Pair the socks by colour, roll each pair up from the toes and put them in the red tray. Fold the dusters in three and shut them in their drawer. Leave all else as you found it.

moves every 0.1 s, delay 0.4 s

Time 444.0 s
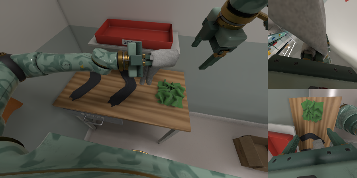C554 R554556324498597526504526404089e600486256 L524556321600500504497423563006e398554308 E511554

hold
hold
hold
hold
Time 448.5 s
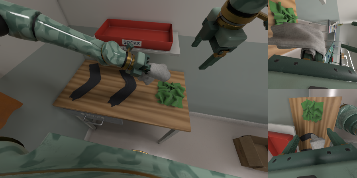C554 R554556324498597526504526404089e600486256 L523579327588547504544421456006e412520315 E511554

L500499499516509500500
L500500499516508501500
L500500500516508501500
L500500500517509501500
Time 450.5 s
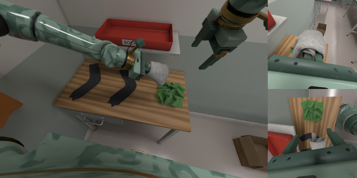C554 R554556324498597526504526404089e600486256 L523579327588547504492522403006e412519315 E511554

L500499499515508501500
L500500499509505500500
L500499499504502500500
hold
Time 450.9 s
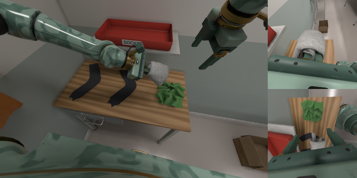C554 R554556324498597526504526403089e600486256 L523579327588547504480545413006e412519315 E511554

hold
hold
hold
hold
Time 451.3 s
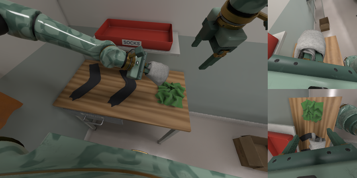C554 R554556324498597526504526404089e600486256 L523579327588547504475555420006e413518315 E511554

hold
hold
hold
hold
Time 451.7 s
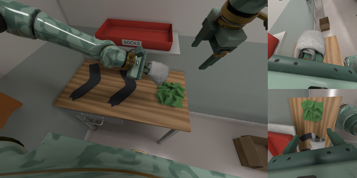C554 R554556324498597526504526404089e600486256 L523579327588547504475554420006e413518315 E511554

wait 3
R498504500499500501500
R496509500499500503503
R493516501498500506500 L500500500
R492521502498499508500
R490525503497499509500
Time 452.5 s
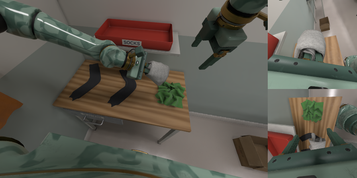C554 R554556324498597525504526403089e600486257 L523579327588547504475554420006e413518315 E511554

R489526502497499510505
R489526502497499510500
R489526502497499510500
R489526503497499510500
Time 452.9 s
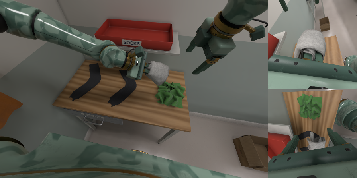C554 R551565325488597522502523403092e603493261 L523579327588547504475554420006e413518315 E511554

R489526503497500511504
R489526502497500510500
R489525502497499510500
R489524502498499510500
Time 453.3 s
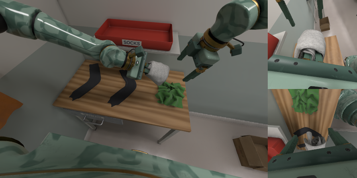C554 R546576326474595518500518402097e606503266 L523579327588547504475554420006e413518315 E511554

R490522502498500509503
R492517501498500507500
R495512501499499505500
R497506500
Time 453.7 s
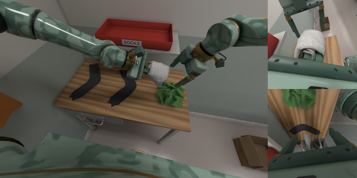C554 R542587328460591513498514401101e608514269 L523579327588547504475554420006e413518315 E511554

R499501499500500501500
hold
hold
R500499500500500501500 L500500499493496500500
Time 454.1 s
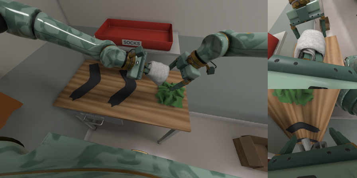C554 R539593329453588512498512401104e608520271 L523579327588547504475554420006e413518315 E511554

L500499499486493499500
R500498499500500502500 L500499500484492499500
R500498499500500503497 L499500500484491499500
R500497499499499503500 L500499499484491499500
R500497499499499504500 L501499499484491499500
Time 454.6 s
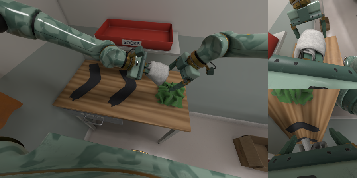C554 R539592329452587512498512401104e609520271 L523579327588547504478549415006e412519315 E511554

R500496500499500505500 L500500500483491499500
R500496500499500505500 L499500500483491499500
R500496499500499505500 L499499500483491499500
R500495499500499506497 L500499499484491499500
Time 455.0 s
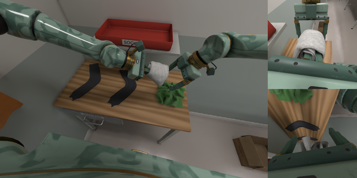C554 R539591329449585511498511401101e610522270 L523579327588547504490527404006e412519315 E511554

R500494499499499507500 L500499499484491499500
R500494499499499507497 L500500499483491499500
R500494499499499507500 L500500500483491499500
R500494499499500508500 L500499500484491499500
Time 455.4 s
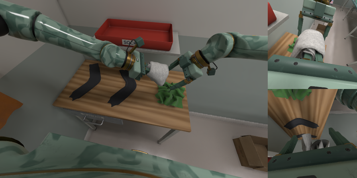C554 R540590328443581510498511401101e612525268 L523579327588547504503502400006e412520315 E511554

R500494499499500508500 L500499499484491499500
R500494499499499507497 L500499499483491499500
R500495499499499507500 L500500499483491499500
R500494500499499507497 L500500500484491499500
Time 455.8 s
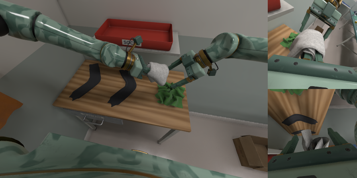C554 R540587328435575508498509400094e615528266 L523579327588547504516478404006e412520315 E511554

R500494499499499507500 L500500499484491499500
R500494499499499508500 L500499499483491499500
R500494499499499508500 L500499499483491499500
R500494499499499507497 L500499500483491499500
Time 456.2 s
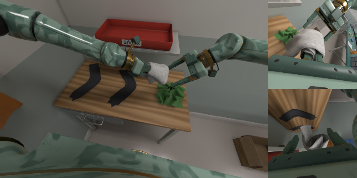C554 R540585328427568507498508400088e616532265 L523579327588547504528455415006e412520315 E511554

R501494499499499507500 L500499500484491499500
R501494499499499507497 L499500500484491499500
R501494499499500507500 L500500499483492499500
R500493499499500507500 L500499499483491499500
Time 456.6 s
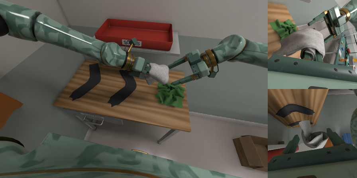C554 R540583328420560505499507400085e617535264 L523579327588547504537436433006e412520315 E511554

R500493499499499508500 L500499499483491500500
R501494499499499508497 L500500499484491500500
R501494499499499507500 L500500500484491499500
R501494499499499507500 L500499499484492498500
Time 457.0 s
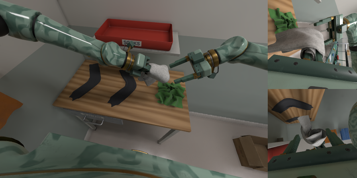C554 R541580328414551503499505400082e618538262 L523579327588547504543421456006e412520315 E511554

R500493499499499507500 L504495494485494496500
R500493499499499507497 L508492489486496494500
R501494499499499507500 L510490487486497492500
R501494499499499508497 L509490487486498492500
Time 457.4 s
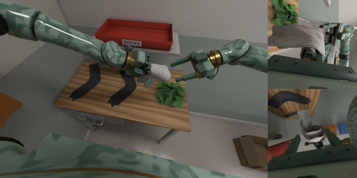C554 R541578328409542502500504400079e618541262 L523579327588547504547413482006e411520315 E511554

R501493500499499508500 L507489489487498492500
R501493499499499507500 L506488490487497492500
R501493499499500507500 L505487492487497492500
R501494499499500507497 L504487493487498492500
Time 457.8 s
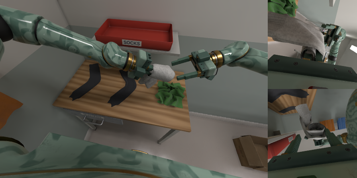C554 R542575327405533500501503400073e618544262 L527576323592540500540408504006e410527316 E511554

R501494499499499507500 L503487494487498493500
R501494499499499507497 L502487495487497493500
R501494500499499507500 L500487496488497493500
R501494500499499507500 L499487497488497493500
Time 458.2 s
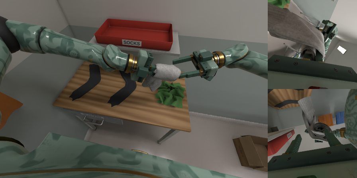C554 R543573327403522499502502400070e617547261 L529571319596529497529407524006e408535315 E511554

R500494499499499506500 L499486499488497493500
R501495499499500505500 L498487500488497493500
R501495499499500505500 L497487500488497493500
R501496499499499504497 L495487501488497493500
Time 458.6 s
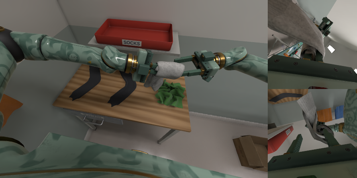C554 R543570327401512497503501400067e617549262 L530566317598519496519411541006e405541314 E511554

R500496499500499504500 L494487503488497493500
R500497500500500503500 L493488503488497493500
R501498500500500502500 L493489503488497493500
R501498499500500502500 L492489504490497494500
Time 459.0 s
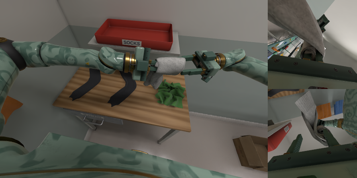C554 R544568327400505496504500400067e616551262 L529561317600510498509419558006e402548311 E511554

L495493503493498496500
hold
hold
hold
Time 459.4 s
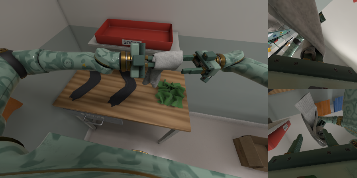C554 R544567327400501496504501400064e616552262 L526556319600500502499430571006e399554308 E511554

hold
hold
hold
L500499499
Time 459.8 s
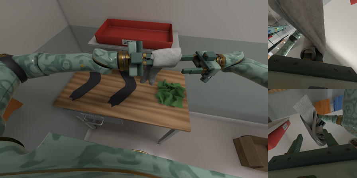C554 R544567327400500496504501400064e616552262 L525555320600498503497433574006e398555308 E511554

hold
hold
hold
hold
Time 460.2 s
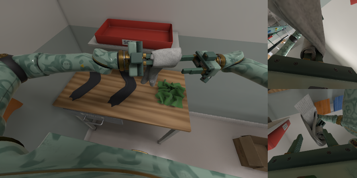C554 R544567327400500496504500400064e616552262 L525555320600498503497433574006e398555308 E511554

hold
hold
hold
hold
